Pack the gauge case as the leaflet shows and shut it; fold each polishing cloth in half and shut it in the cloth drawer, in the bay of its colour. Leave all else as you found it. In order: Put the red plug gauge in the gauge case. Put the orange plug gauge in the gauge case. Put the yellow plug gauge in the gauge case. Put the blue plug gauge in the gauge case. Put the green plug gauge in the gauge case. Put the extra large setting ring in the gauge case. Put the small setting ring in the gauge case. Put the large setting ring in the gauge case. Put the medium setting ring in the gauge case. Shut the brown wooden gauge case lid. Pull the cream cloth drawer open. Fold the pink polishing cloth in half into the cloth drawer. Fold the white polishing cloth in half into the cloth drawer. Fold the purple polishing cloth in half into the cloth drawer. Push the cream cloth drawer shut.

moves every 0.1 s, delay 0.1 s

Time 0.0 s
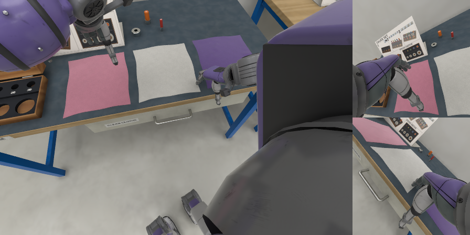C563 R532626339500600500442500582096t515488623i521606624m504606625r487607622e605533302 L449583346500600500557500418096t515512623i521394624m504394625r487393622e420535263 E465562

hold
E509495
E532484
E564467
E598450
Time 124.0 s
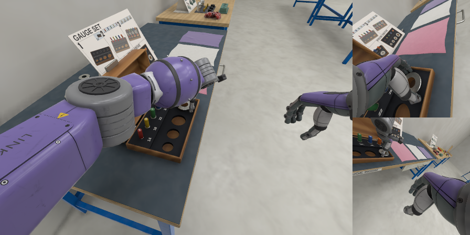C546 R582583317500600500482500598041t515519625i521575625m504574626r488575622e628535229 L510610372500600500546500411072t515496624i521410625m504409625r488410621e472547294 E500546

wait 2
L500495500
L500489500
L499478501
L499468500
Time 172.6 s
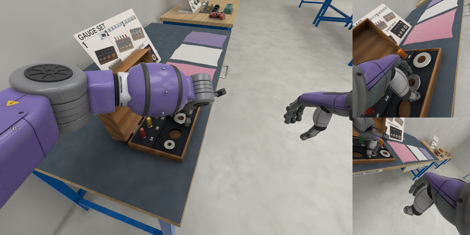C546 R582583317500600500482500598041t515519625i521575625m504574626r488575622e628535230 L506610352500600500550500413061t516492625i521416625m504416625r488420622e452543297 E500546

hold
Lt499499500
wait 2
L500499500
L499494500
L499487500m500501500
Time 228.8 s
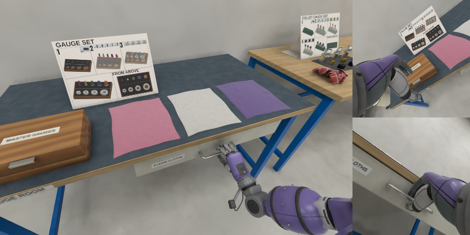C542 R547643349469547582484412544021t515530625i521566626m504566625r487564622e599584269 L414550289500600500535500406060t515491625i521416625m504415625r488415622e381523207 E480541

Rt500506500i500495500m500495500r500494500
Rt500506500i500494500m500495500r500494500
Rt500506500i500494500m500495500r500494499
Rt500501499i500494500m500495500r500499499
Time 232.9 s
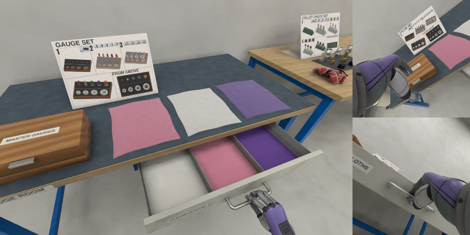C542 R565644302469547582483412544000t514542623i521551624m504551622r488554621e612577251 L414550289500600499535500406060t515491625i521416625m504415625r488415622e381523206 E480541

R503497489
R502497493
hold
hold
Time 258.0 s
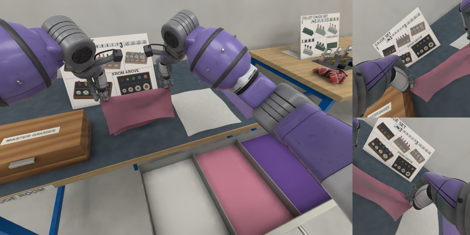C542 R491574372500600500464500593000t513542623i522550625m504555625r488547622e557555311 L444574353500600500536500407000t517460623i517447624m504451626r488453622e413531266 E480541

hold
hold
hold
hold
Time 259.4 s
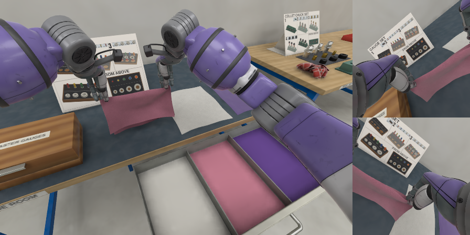C542 R490574372500600500464500593000t513542623i522550625m504555625r488547622e557555311 L444574353500600500536500407000t517460623i517447624m504451626r488453622e412531266 E480541

B495533434
B495535430
B496536429
B496536428
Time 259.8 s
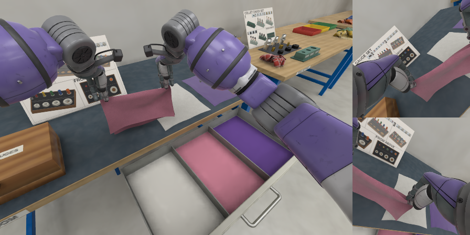C542 R490574373500600500464500593000t513542623i522550625m504555625r488547622e557555311 L444574353500600500536500407000t517460623i517447624m504451626r488453622e413531266 E480541

B496534430
B496531436
B496529442
B496525450
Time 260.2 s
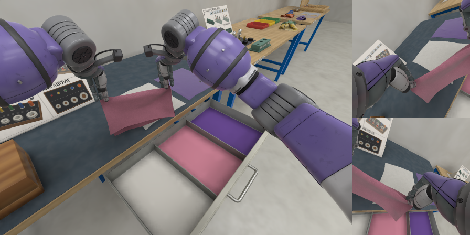C542 R491574372500600500464500593000t513542623i522549625m504555625r488547622e557555311 L444574353500600500536500407000t517460623i517447624m504451626r488453622e413531266 E480541

Ri497481491 B497520460
B498514472
B499508484
B500503493
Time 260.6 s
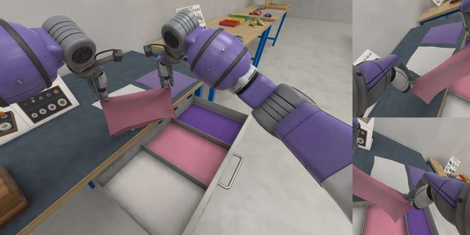C542 R491574372500600500464500593000t513542623i521549625m504555625r488547622e557555311 L444574353500600500536500407000t517460623i517447624m504451626r488453622e413531266 E480541

B501502493
B503505484
B505510472
B506514461
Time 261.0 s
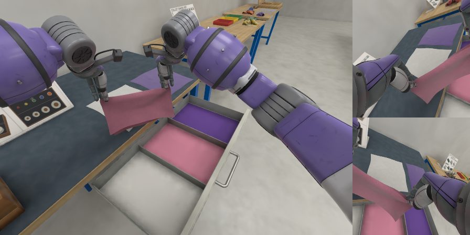C542 R490574372500600500464500593000t513542623i521549625m504555625r488547622e557555311 L444574353500600500536500407000t517460623i517447624m504451626r488453622e412531266 E480541

B507516453
B509519444
B511521438
B513523431
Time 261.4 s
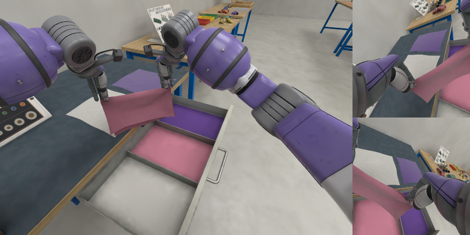C542 R490574372500600500464500593000t513542623i521549625m504555625r488547622e557555311 L444574353500600500536500407000t517460623i517447624m504451626r488453622e412531266 E480541

B513524427
B514526423
B514527419
Rm500491496 B514527419
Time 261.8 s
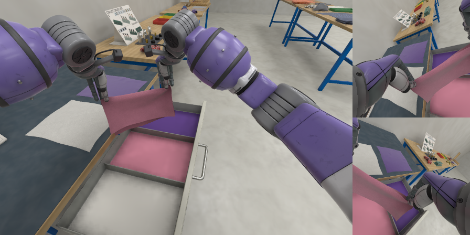C542 R491574372500600500464500593000t513542623i521549625m504555625r488547622e557555311 L444574353500600500536500407000t517460623i517447624m504451626r488453622e413531266 E480541

B514526421
Ri497481491 B515526422
B514524426
Rt507527487 B512523431
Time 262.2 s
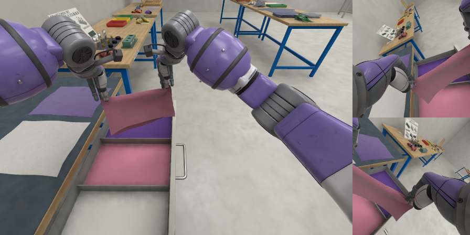C542 R491574372500600500464500593000t512542622i521548625m503555625r488547622e557555311 L444574353500600500536500407000t517460623i517447624m504452626r488453622e413531266 E480541

Rt506524488 B511521435
B510519443
Rm502489495 B509517450
B506513461
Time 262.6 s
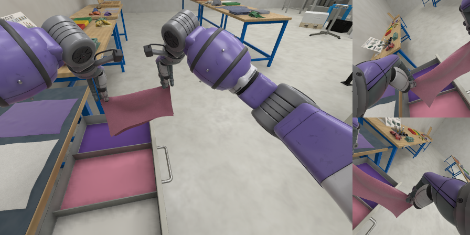C542 R491574373500600500464500593000t512546621i521542622m503557626r488547622e557555311 L444574353500600500536500407000t517460623i517447624m504452626r488453622e413531266 E480541

Rt507522489 B505510469
B503507480
B502504490
hold
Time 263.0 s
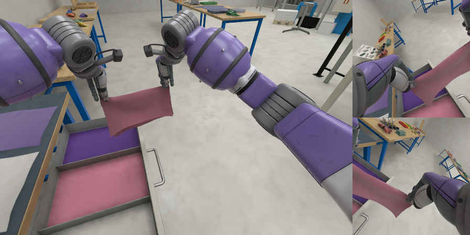C542 R491574372500600500464500593000t512547621i521542623m504557626r488547622e557555311 L444574353500600500536500407000t517460623i517447624m504452626r488453622e413531266 E480541

hold
hold
hold
hold
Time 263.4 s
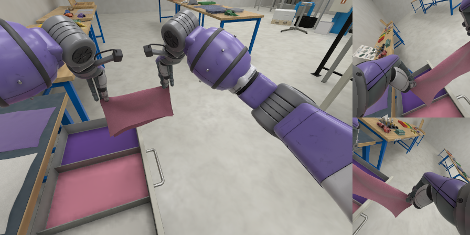C542 R491574372500600500464500593000t512547621i521542623m504557626r488547622e557555311 L444574353500600500536500407000t517460623i517447624m504452626r488453622e413531266 E480541

hold
E504502
E524512
E554527
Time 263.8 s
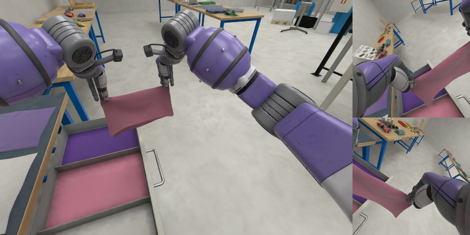C542 R491574373500600500464500593000t512547621i521542623m504557626r488547622e557555311 L444574353500600500536500407000t517460623i517447624m504452626r488453622e413531266 E480541

E581541
E591546
E577540
E549525
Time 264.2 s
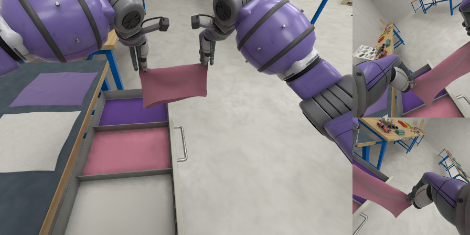C550 R532571371500600500491500600000t512547621i521542623m504557627r488547622e579552294 L481571366500600500509500400000t518460623i517447624m504452626r488453622e427527290 E496549

hold
hold
hold
hold
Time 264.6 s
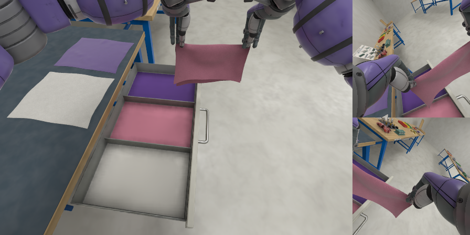C555 R556569365500600500508500600000t512547621i521542623m504557627r488547622e589550281 L505569368500600500492500400000t518460623i517447624m504452626r488453622e439525303 E506554

hold
hold
hold
hold
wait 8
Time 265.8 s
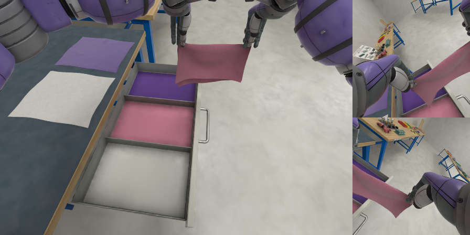C555 R556569365500600500508500600000t512547621i521542623m504557627r488547622e589550281 L505569368500600500492500400000t518459623i517446624m504452626r488453622e439525303 E506554

hold
hold
hold
hold
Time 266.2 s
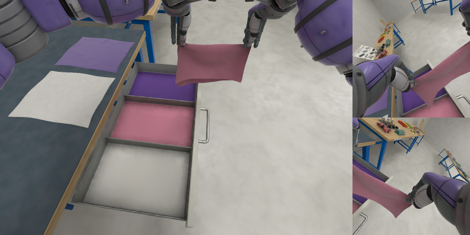C555 R556569365500600500508500600000t512547621i521542623m504557627r488547622e589550281 L505569368500600500492500400000t518459623i517446624m504452626r488453622e439525303 E506554

hold
hold
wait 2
R497501498 L497500499
R493501496 L493501497
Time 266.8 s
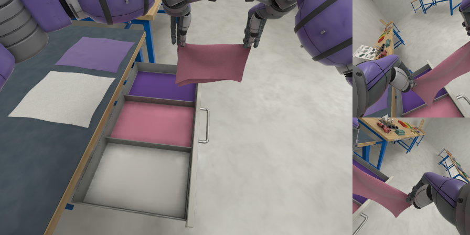C555 R556569365500600500508500600000t512547621i521542623m504557627r488547622e589550281 L505569368500600500492500400000t518459623i517446624m504452626r488453622e439525303 E506554

R487503494 L487503494
R482504491 L481504491500501500500
R477505488500501500500 L476504489
R474505487 L474505487
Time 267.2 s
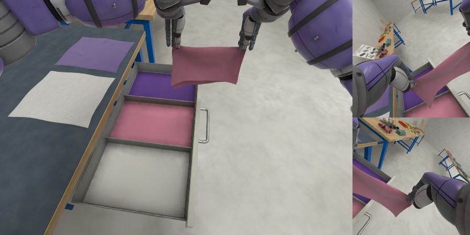C555 R551570362500600500508500600000t512547621i521542623m504557627r488547622e588551281 L500570366500600501491501400000t518459623i517446624m504452626r488453622e433526302 E506554

R472505485 L472506486499501500500
R472505485 L472506487
R471505486499501500500 L473505487e472500487
R472505487 L473505487500501500500e473499486
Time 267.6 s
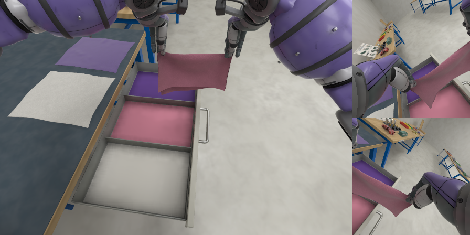C555 R539572356500600500509500600000t512547621i521542623m504557627r488547622e585555282 L488572360500600500490500400000t518459623i517446624m504453626r488453622e420528297 E506554

R472505487 L472505487
R473505487 L472506486
R472506486500501500500 L471506486499501500500
R472506485 L471506487
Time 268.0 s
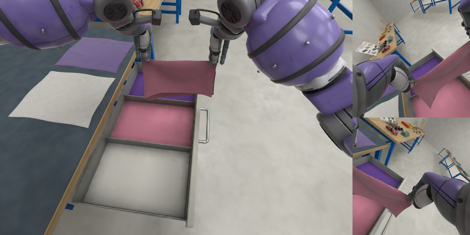C555 R527574350500600500510500599000t512547621i521542623m504557627r488547622e579557283 L477575354500600501489501401000t518459623i517446624m504453626r488453622e409529290 E506554

R473505485 L473505488
R473505484e486503504 L473505488500501500500
R473507484500501500500e486503504 L474507488
R474508486 L476509488
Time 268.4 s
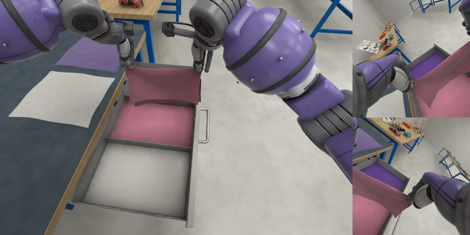C555 R515577344500600500511500599000t512547621i521542623m504557627r488547622e572560285 L464577349500600500488500401000t518459623i517446624m504453626r488453622e398530282 E506554

R478512487 L479512489
R482516488 L482516490499501500500
R487520490 L488521490
R491524491 L493524491e493503491
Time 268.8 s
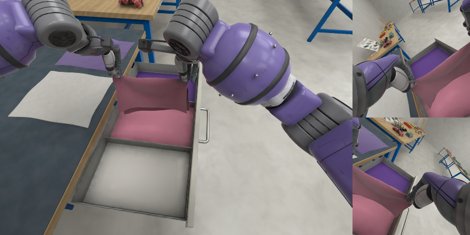C555 R506582338500600500512500599000t512547621i521542623m504557627r488547622e567563285 L455582344500600500487500401000t518459623i517446624m504453626r488453622e391532274 E506554

R495527492 L495527492
R497529492 L496529492
R498526493 L497527493
R498523493 L497524493
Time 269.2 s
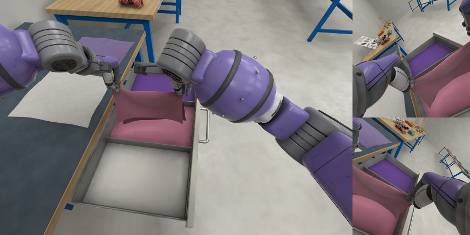C555 R503593334500600500512500599000t512547621i521542623m504557627r488547622e566569282 L453593340500600500487500401000t518459623i517446624m504453626r488453622e389534270 E506554

R499516495 L498517495
R499510497 L499510497
L499504499
R500502500
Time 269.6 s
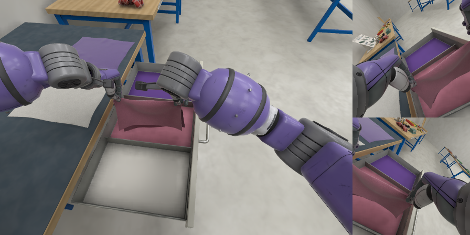C555 R502600332500600500512500599000t512547621i521542623m504557627r488547622e566573279 L452601338500600500487500401000t518459623i517446624m504453626r488453622e388537269 E506554

hold
hold
hold
hold
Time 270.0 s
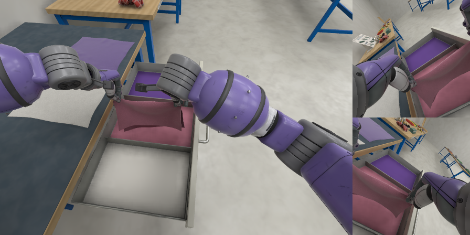C555 R502601332500600500512500599000t512547621i521542623m504557627r488547622e566573279 L451601337500600500487500401000t518459623i517446624m504453626r488453622e388537269 E506554

hold
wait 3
R499500493e502499499 L500501498
R498500486e503501498 L500501495501500500500
R498501484500501500500 L500501494
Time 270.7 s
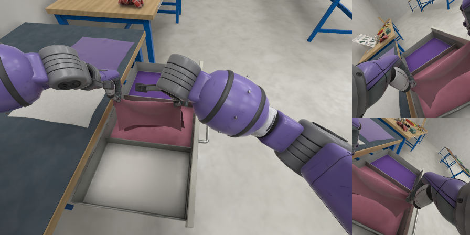C555 R502601331500600500512500599000t512547621i521542623m504557627r488547622e567573279 L452601337500600500487500401000t518459623i517446624m504453626r488453622e388537269 E506554

R498502486 L500502496
R498503488 L500502498
R498504490 L500503498
R498503493 L500503498
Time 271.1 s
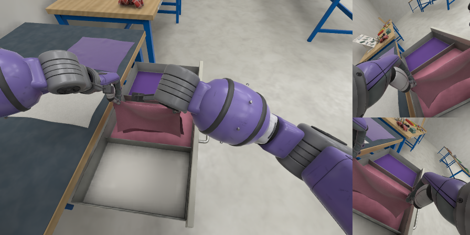C555 R501602324500600500513500599000t512547621i521542623m504557627r488547622e567575277 L452602335500600501487501401000t518459623i517446624m504453626r488453622e388538268 E506554

R498504496 L500504499
R499506498 L500505501
R500508500 L501506502
R501509500 L501508503
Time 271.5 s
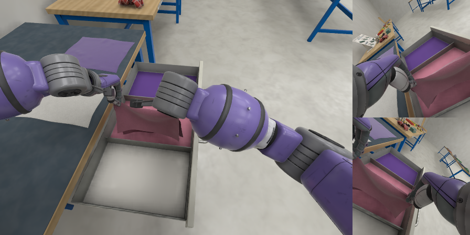C555 R500603322500600500513500599000t512547621i521542623m504557627r488547622e567576276 L452604335500600501487501401000t518459623i517446624m504453626r488453622e388538268 E506554

R501510500 L501509504
R501510505 L501510506
R502510511 L501510508
R503510515 L501511510
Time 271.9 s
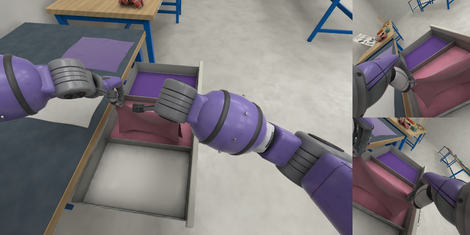C555 R501608323500600500513500599000t512547621i521542623m504557627r488547622e567578275 L452608337500600500487500401000t518459623i517446624m504453626r488453622e389540269 E506554

R503511518 L501512511
R503513518e501497502 L500514510
R503515518 L501515510
R503518518 L501516511
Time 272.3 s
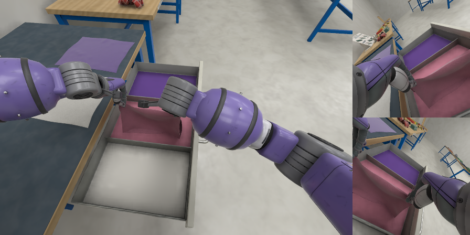C555 R502613330500600499513500599000t512547621i521542623m504557627r488547622e567577275 L452613341500600500487500401000t518459623i517446624m504453626r488453622e392543272 E506554

R502519517 L502517512
R503519516 L501518512e510506509
R503518516 L502518512e510506509
R503517515 L502517512e510507509
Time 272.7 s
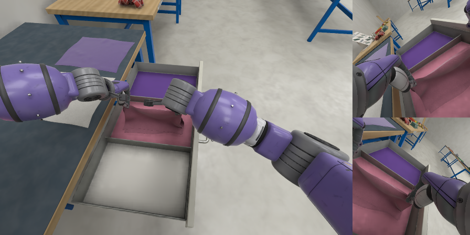C555 R503621338500600499513501599000t512547621i521542623m504557627r488547622e565578275 L453621346500600500487500401000t518459623i517446624m504453626r488453622e396546276 E506554

R502517515 L502518512
R502515514 L502515513
R502515514 L502515511
R501515512 L501515510
